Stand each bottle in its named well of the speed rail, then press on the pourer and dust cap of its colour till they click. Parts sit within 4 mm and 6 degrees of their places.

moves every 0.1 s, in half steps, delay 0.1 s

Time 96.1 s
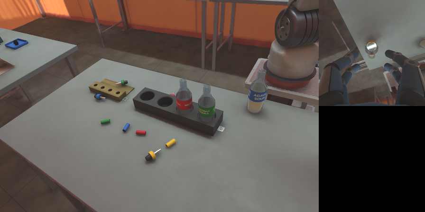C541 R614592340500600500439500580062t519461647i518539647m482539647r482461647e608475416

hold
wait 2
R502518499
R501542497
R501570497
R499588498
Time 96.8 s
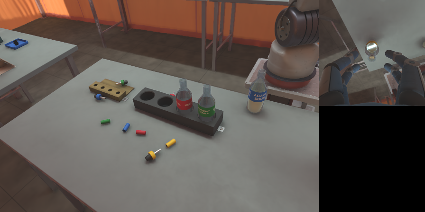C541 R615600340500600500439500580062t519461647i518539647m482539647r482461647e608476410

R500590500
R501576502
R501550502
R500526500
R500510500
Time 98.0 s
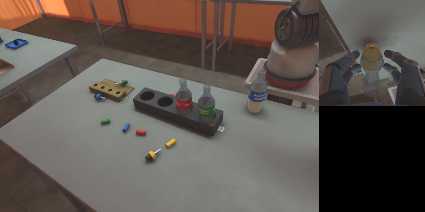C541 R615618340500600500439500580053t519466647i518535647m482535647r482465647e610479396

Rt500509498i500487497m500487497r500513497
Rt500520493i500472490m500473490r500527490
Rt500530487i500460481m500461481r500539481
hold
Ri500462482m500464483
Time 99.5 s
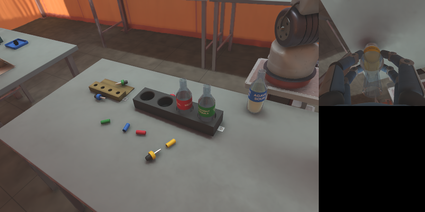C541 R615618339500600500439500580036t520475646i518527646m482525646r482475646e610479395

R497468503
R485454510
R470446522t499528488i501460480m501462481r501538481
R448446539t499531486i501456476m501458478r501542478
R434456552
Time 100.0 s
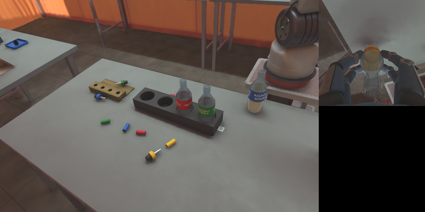C541 R610608343500600500439500580036t520475646i518526646m482525646r482475645e607476410

R422466561m501458478r501542478
R418470565501500502500i501457477m501459478r501541478
R416472568
R416472568
R414474566
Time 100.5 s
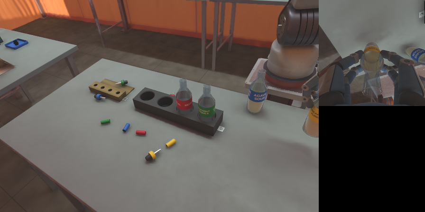C541 R591600358500600499440501580035t520475646i518526646m482525645r482475645e606474426

R414474566
R413476565t498530486i501457477m501459479r501541479
R413476565
R411476565
R411476565
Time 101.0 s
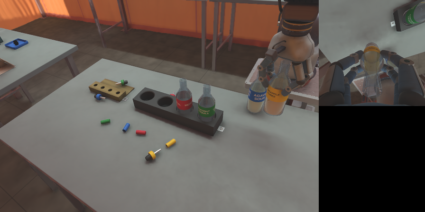C541 R568593375500600499440501580036t519475646i518526646m482525645r482475645e612474437

R411478563t499531486i501456476m501458478r501542478
R411478563
R408480562
R408482562
R408482562i501457476m501458478r501541478
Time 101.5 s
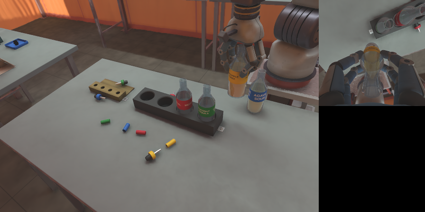C541 R545588392500600499440501580035t519475646i518526646m482525645r482475645e613474433

R407484560i501457477m501458479r501541479
R405488559t499530486i501457477m501459479r501541479
R402490558i501457477m501458478r501541478
R402492558
R401494554t499531486i501456476m501458478r501542478
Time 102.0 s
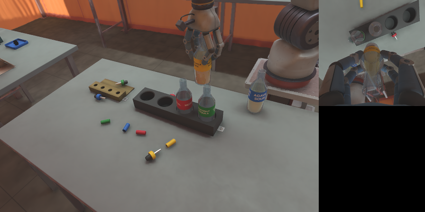C541 R520584408500600500440500580035t519475646i518526646m482525645r482475645e599474428

R399500551
R400506548
R400512542i501456476m501458478r501542478
R400520535i501457476m501458478r501541478
R401534522i501457476m501458478r501541478
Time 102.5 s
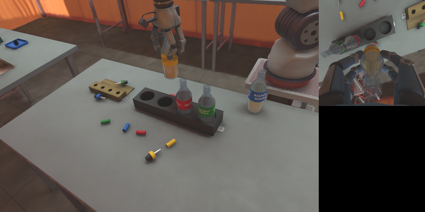C541 R491585422500600500439500580035t519475646i518526646m482525645r482475645e572480427

R410546510i501457476m501458478r501541478
R426556496i501457477m501458478r501541478
R445558489i501457477m501458478r501542478
R465548487i501456476m501458478r501542478
R481534490i501456476m501458478r501542478
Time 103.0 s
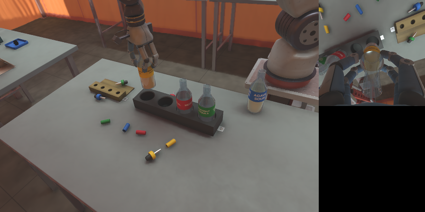C541 R472597423500600500440500580035t519475646i518526646m482525645r482475645e554488427

R493516494i501457476m501458478r501541478
Ri501457476m501458478r501541478
Ri501457476m501458478r501541478
Ri501457476m501458478r501542478
Ri501456476m501458478r501542478
Ri501456476m502458478r502542478
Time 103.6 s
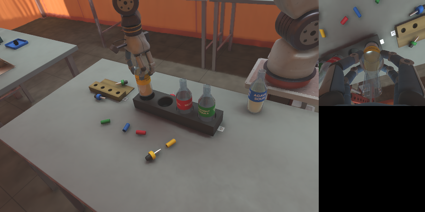C541 R470602421500600500440500580035t519475646i518526646m482525645r482475645e550490426

Ri502457476m502458478r502542478
Ri502457476m502458478r502541478
Ri502457476m502458478r502541478
Ri502457476m502458478r502541478
Ri502457476m502458478r502542478
Ri502456476m502458478r502542478
Ri502456476m502458478r502542478
Ri502456476m502458478r502542478
R500500500i502457476m502458478r502541478
Ri502457476m502458478r502541478
Ri502457476m502458478r502541478
Ri502457476m502458478r502542478
Ri502456476m502458478r502542478
R502502499i502456476m502458478r502542478
R503508501i502456476m502458478r502542478
R503516501i502457476m502458478r502541478
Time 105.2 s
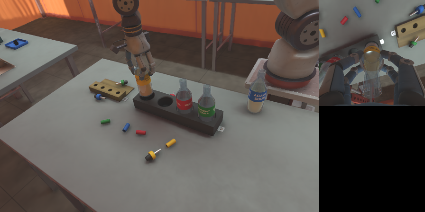C541 R470602421500600500440500580035t519475646i518526646m482525645r482475645e550490426

R501526502i502457476m502458478r502541478
R500534500i502457476m502458478r502541478
R500542500i502456476m502458478r502541478
R500540500i502456476m502458478r502542478
R500534500i502456476m502458478r502542478
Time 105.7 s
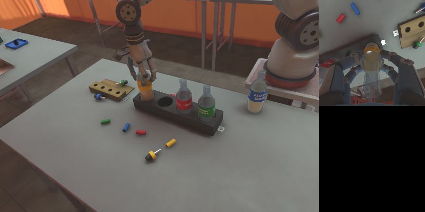C541 R470610422500600500440500580035t519475646i518526646m482525645r482475645e546493426

R500522500500502500500i502456476m502458478r502542478
R500512500i502456476m502458478r502541478
R500504500500500500500i502457476m502458478r502541478
Ri502457476m502458478r502541478
Ri502457476m502458478r502541478
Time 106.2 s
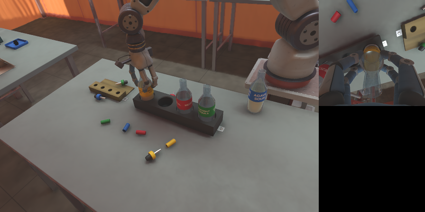C541 R470616422500600500440500580035t519475646i518526646m482525645r482475645e543495426

Ri502456476m502458478r502542478
Ri502456476m502458478r502542478
R500500500t499516494i501476491m501477492r501523492
Rt500501500i500499500m500499500r500501500
Rt500499500i500501500m500501500r500499500
hold
Rt500500499
Rt500499500i500500499m500500499r500500499
Rt500496500i500504500m500504500r500496500
Rt499491500i500509500m500510500r500490500
Rt499487501i500513501m500513501r500487501
Rt499492501i500508501m500509501r500491501
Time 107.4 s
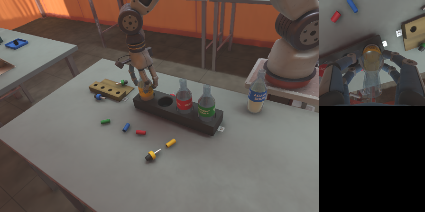C541 R470616422500600500440500580057t519464646i518536646m482536646r482464646e543495426

Ri500503501m500504501r500496501
Rt500501500
Rt500501500i500499500
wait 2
R500488500
R500474500
R500450500
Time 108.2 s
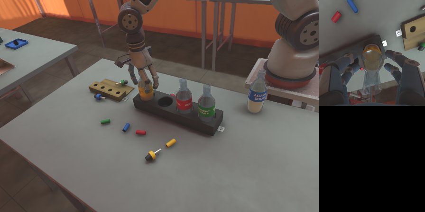C541 R470615422500600500440500580062t519461647i518539647m482540647r482460647e544494426

R500432500
R500418500
R498412501
R500414500
R500424500
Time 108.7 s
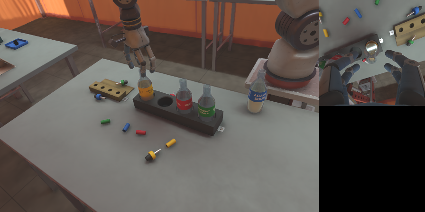C541 R470593422500600500440500580062t519461647i518539647m482540647r482460647e554488427

R500444500
R500464500
R500482500
hold
hold
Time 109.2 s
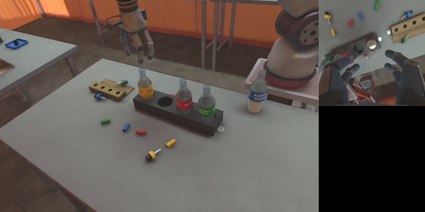C541 R470584422500600500440500580062t519461647i518539647m482540647r482460647e557486427

hold
B500499502
B500496506
B500491513
B500486520
B500481527
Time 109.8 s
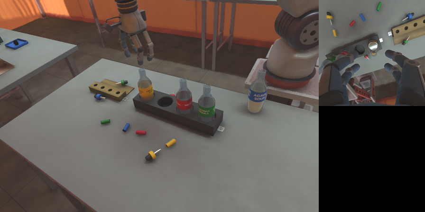C541 R470584417500600500437500578062t519461647i518539647m482540647r482460647e557486425

B499477533
B498472540
B497467546
B495461552
B493456557
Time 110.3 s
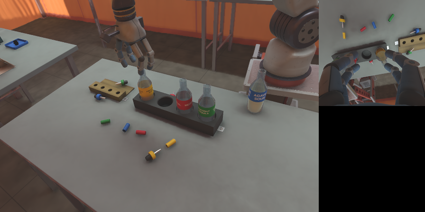C541 R471584400500600500426500567062t519461647i518539647m482540647r482460647e555486422

B491452562
B488448566
B484444570
B479441574
B475439577
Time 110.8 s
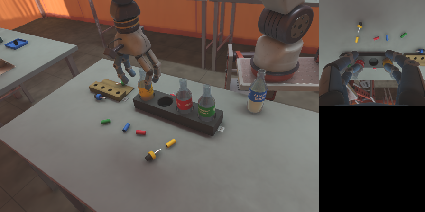C541 R475584381500600500413500549062t519461647i518539647m482540647r482460647e553486421

B471437579
B465437581
B460438583
B457439584
B453442583
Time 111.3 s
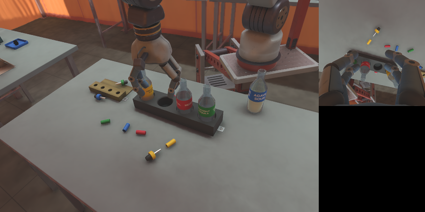C541 R491584368500600500402500518062t519461647i518539647m482540647r482460647e552486431

B449446583
B447450582
B446454580
B446460577
B447465575
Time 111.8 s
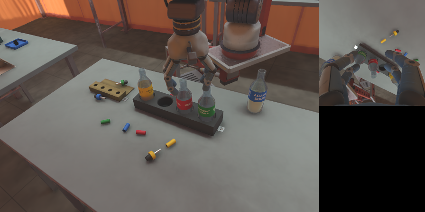C541 R511584371499600500400500491062t519461647i518539647m482540647r482460647e552486446

B448470572
B450475568
B453480563
B457484558
B462487554
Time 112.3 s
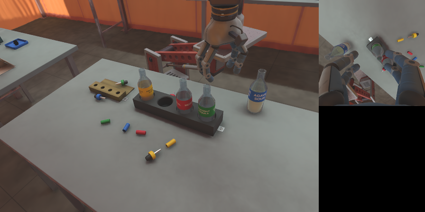C541 R534584386499600500406500466062t519461647i518539647m482540647r482460647e555486468

B466490548
B470493542
B475495536
B480497529
B485498522
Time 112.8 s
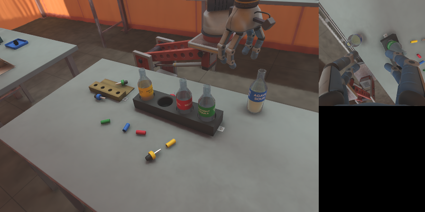C541 R550584400500600500413500451062t519461647i518539647m482540647r482460647e557486485

B490498515
B494499509
hold
hold
hold
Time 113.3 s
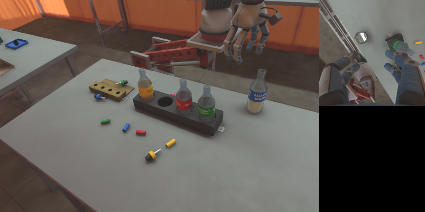C541 R554584404500600500415500448062t519461647i518539647m482540647r482460647e558486491

hold
R508504499
R518510497500502500500
R535518496500506500500
R545524494500508500500
R551526494500506500500
